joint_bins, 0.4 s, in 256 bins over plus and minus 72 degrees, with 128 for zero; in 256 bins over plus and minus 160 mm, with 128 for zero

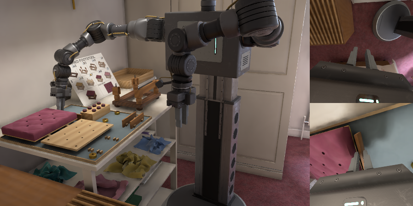R joints 102 88 -133 79 -45 10 -15, 374 -708 56, 25 4 -97, -95 -16 -26, 14. L joints 104 13 -109 113 -70 6 93, 449 92 183, 0 0 -100, -99 11 0, 24. Torso joints 776. Base. Camera 1242 536 575, -77 -54 -33, -57 82 -3

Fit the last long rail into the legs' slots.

123 126 126 127 135 129 130 31 128 128 128 128 128 128 128 55 128 128 128 128
